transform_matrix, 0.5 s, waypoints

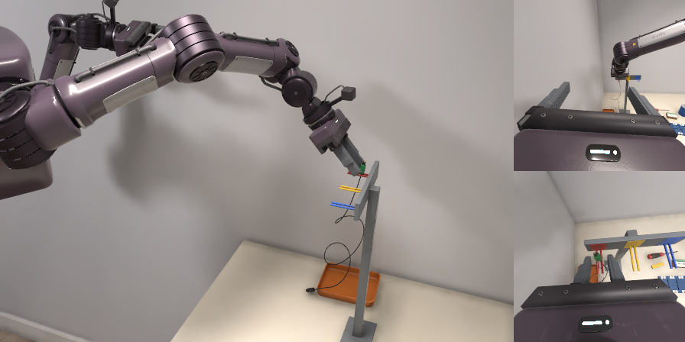R 716 -314 418, 38 -53 -75, -81 -58 0, 30. L 485 100 618, 71 -70 -7, -70 -69 -17, 110. Camera -39 -1101 987, 47 74 -48, 85 -53 0
right matrix: 0.441 -0.811 0.383 0.716 -0.612 -0.585 -0.533 -0.314 0.656 0.001 -0.754 0.418; gripper: 0.030
left matrix: -0.072 -0.699 0.711 0.485 -0.174 -0.693 -0.699 0.100 0.982 -0.174 -0.072 0.618; gripper: 0.110

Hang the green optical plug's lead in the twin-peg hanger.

right matrix: 0.437 -0.811 0.388 0.699 -0.609 -0.585 -0.536 -0.291 0.662 -0.002 -0.749 0.446; gripper: 0.060
left matrix: -0.073 -0.699 0.711 0.485 -0.175 -0.693 -0.699 0.100 0.982 -0.175 -0.071 0.618
